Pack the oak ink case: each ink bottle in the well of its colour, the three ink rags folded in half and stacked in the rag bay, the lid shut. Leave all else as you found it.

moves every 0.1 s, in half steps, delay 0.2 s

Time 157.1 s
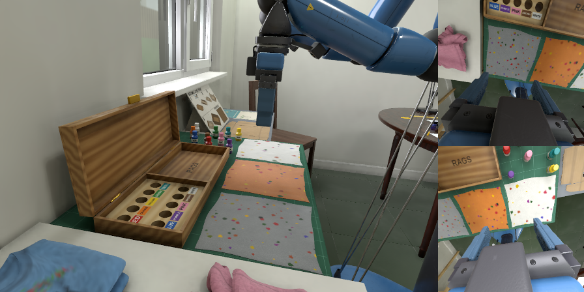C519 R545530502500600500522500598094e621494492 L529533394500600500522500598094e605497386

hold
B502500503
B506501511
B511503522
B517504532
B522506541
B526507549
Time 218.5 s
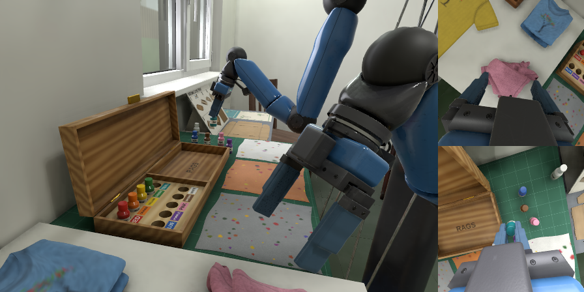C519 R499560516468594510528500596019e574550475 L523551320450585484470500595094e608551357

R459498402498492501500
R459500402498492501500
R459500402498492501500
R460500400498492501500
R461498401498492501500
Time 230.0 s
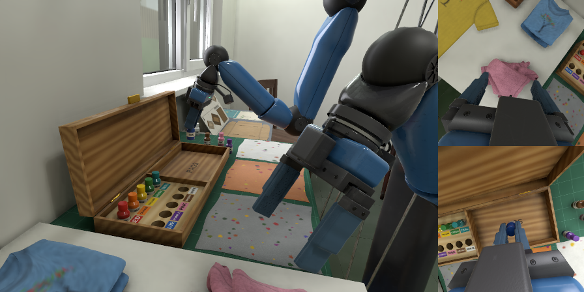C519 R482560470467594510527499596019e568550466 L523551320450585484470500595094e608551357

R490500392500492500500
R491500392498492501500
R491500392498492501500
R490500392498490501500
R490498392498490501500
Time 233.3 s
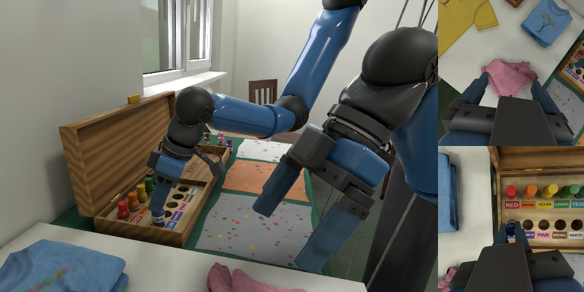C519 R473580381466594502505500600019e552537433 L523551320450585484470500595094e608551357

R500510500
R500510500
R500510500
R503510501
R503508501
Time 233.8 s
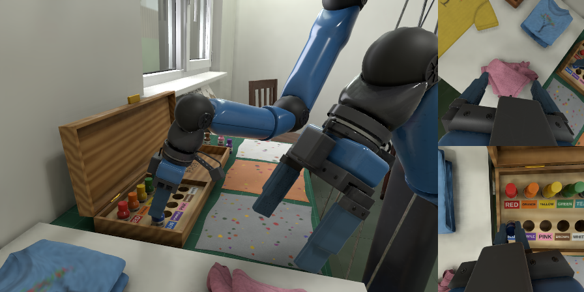C519 R473583381466594502505500600019e552537433 L523551320450585484470500595094e608551357

R500504500
hold
hold
R500502500500500500515
R500502500498500501512
hold
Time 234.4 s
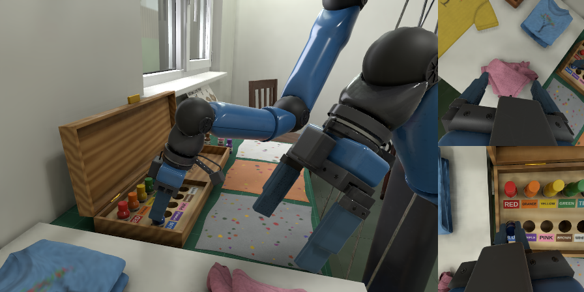C519 R473585381466594502505500600019e552538433 L523551320450585484470500595094e608551357

R500502500500500500500
hold
hold
hold
hold
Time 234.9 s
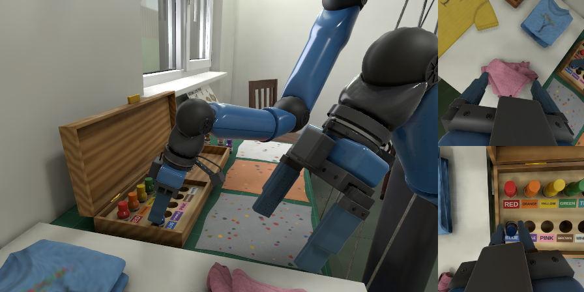C519 R473585381466594502505500600031e553538433 L523551320450585484470500595094e608551357

hold
R500482500
R500462500
R503444507
R507438523
R517454554500504500500
R526478582500506500500
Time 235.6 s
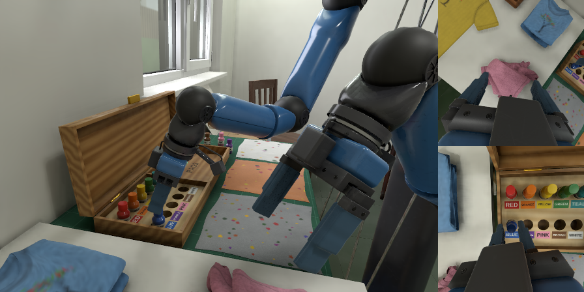C519 R473578382466594502505500600031e552538433 L523551320450585484470500595094e608551357

R531494595500508500500
R531498600502508499500
R531500600502508499500
R533502599502508499500
R533502599502508499500
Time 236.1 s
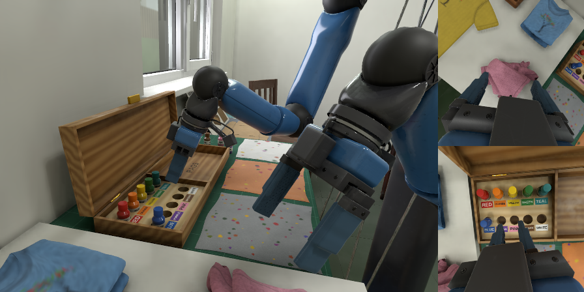C519 R480571403466594503510500599031e560545445 L523551320450585484470500595094e608551357

R533502599500508500500
R531502600500508500500
R531502600502508499500
R533500599502508499500
R532500597502508499500
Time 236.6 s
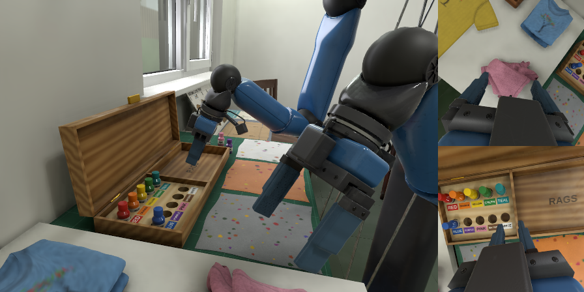C519 R489571430466594505517501599031e574550459 L523551320450585484470500595094e608551357

R530502598502508499500
R531502600502508499500
R533500599500508500500
R533500599501508502500
R531500600503508501500
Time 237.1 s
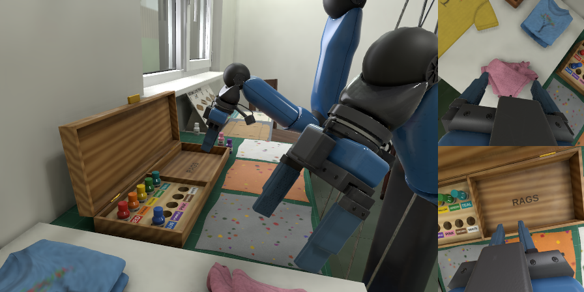C519 R498571457467594508524500597031e588552466 L523551320450585484470500595094e608551357

R530500598502508499500
R530500598502508499500
R531500600502508499500
R531502600502508499500
R531502600502508499500
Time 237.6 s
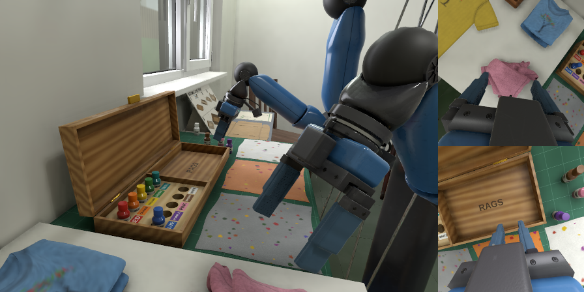C519 R507571484467594510531501595031e597552464 L523551320450585484470500595094e608551357

R531506600502510499500
R531514593502510499500
R520534567
R510552537
R504554516
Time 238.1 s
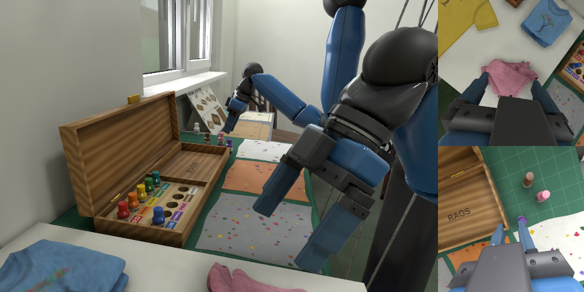C519 R516573510468594513538500593031e594552462 L523551320450585484470500595094e608551357

R501544504
R500532500
R500520500
R500510500
R500504500
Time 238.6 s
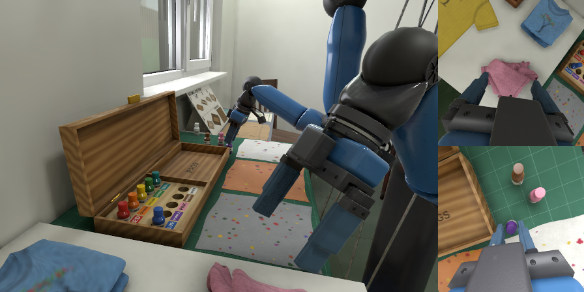C519 R517585515469594513539500592031e596551460 L523551320450585484470500595094e608551357

hold
R500500500
hold
hold
R500500500500500500494
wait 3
R500500500500500500494
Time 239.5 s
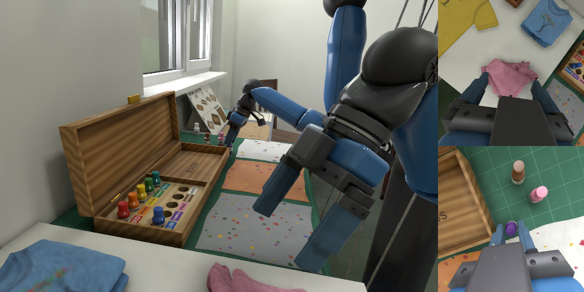C519 R517587515469594514539500592031e597551460 L523551320450585484470500595094e608551357

hold
R500500500500500500494
hold
hold
hold
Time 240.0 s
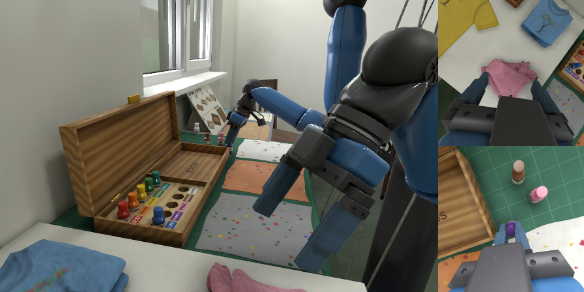C519 R517587515469594514539499592019e597551460 L523551320450585484470500595094e608551357

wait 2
R500482500
R500460500
R501440502
R500426500
R498414490
R493410477
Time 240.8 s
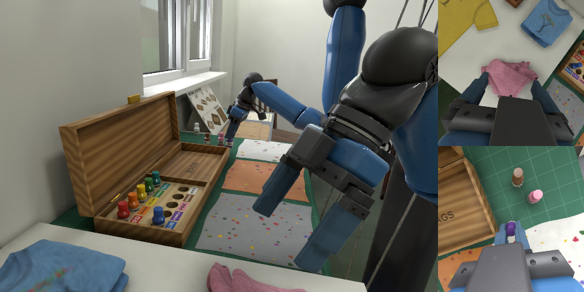C519 R517579515469594514539499592019e595552461 L523551320450585484470500595094e608551357

R481436447498496501500
R471468417498492501500
R467488401500490500500
R466498397500490500500
R466500397498490501500
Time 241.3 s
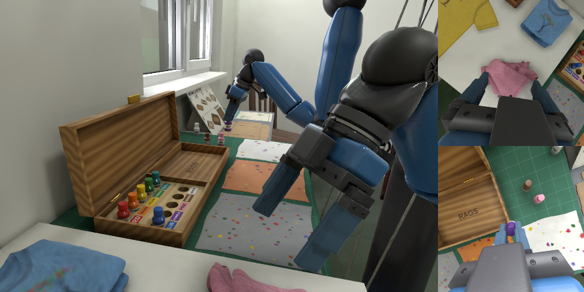C519 R514561504468594513536500593019e590552466 L523551320450585484470500595094e608551357

R466500399498492501500
R466500399498492501500
R466500397498490501500
R466502397497490499500
R466500397497492499500
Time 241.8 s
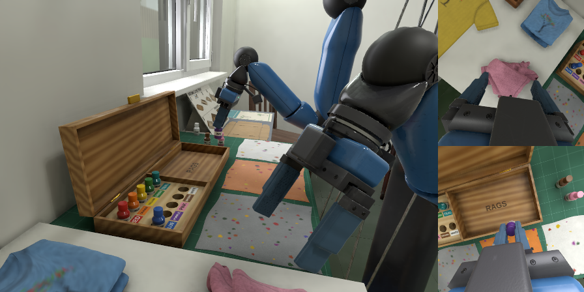C519 R504560476467594511529499596019e588552466 L523551320450585484470500595094e608551357

R466500397498492501500
R466500397498490501500
R466500397500490500500
R466500397500492500500
R466500397498492501500
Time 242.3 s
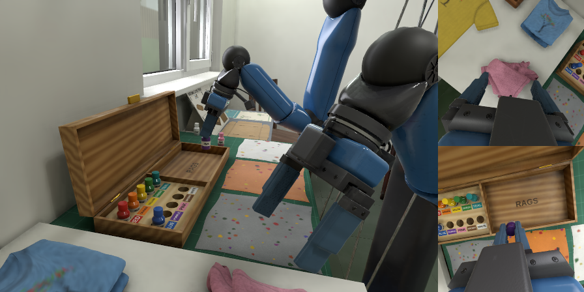C519 R495560449467594508521500598019e577551463 L523551320450585484470500595094e608551357

R466500397498490501500
R468500397498490501500
R468500399498492501500
R466500399498492501500
R466502399500490500500
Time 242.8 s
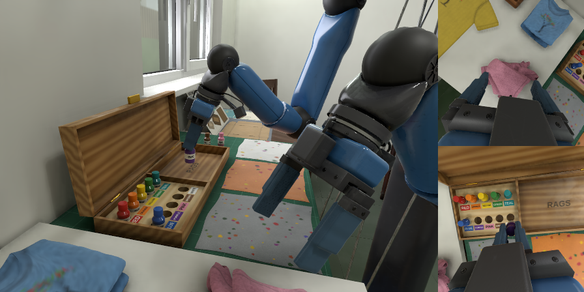C519 R485560421466594505513499599019e564547452 L523551320450585484470500595094e608551357

R467514401500490500500
R470528413498492501500
R482548445
R492562475498498501500
R498560494
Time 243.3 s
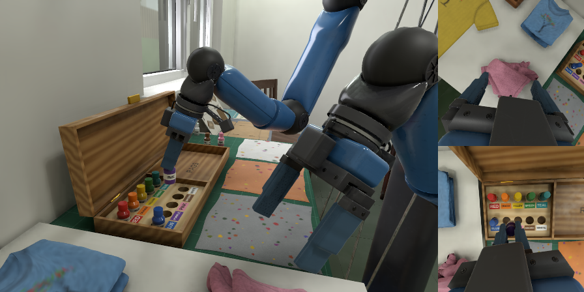C519 R476564395466594503506499600019e554540439 L523551320450585484470500595094e608551357

R500548500
R503534501
R502520499
R500510500
R500504500
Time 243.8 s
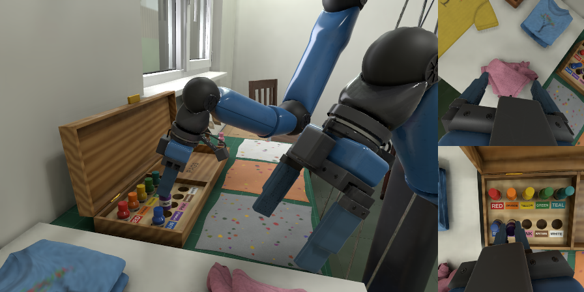C519 R475577392466594502505500600019e556541439 L523551320450585484470500595094e608551357

hold
hold
hold
R500502500
R503502501
R503504501
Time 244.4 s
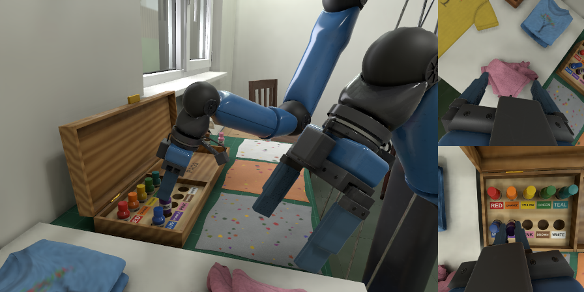C519 R475579392466594502505500600019e556542439 L523551320450585484470500595094e608551357

R502506499
R500508500
R500508500
R500510500
R500510500
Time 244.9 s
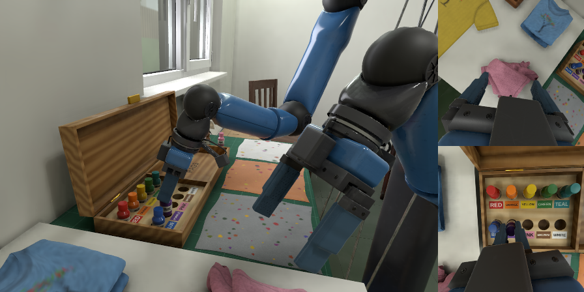C519 R476580392466594502505500600019e556542440 L523551320450585484470500595094e608551357

R501510502
R501510502
R502510499
R502510499
R500510500
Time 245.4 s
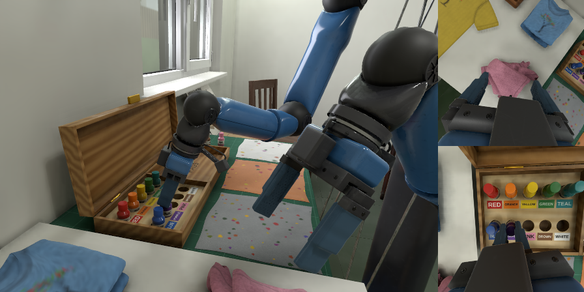C519 R476583392466594502505500600019e557542440 L523551320450585484470500595094e608551357

R500506500
R500498500
hold
hold
hold
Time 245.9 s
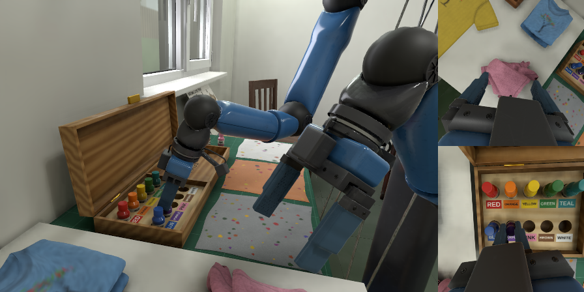C519 R476585392466594502505500600019e557542440 L523551320450585484470500595094e608551357

hold
hold
R500500500500500500514
R502500499500500500512
hold
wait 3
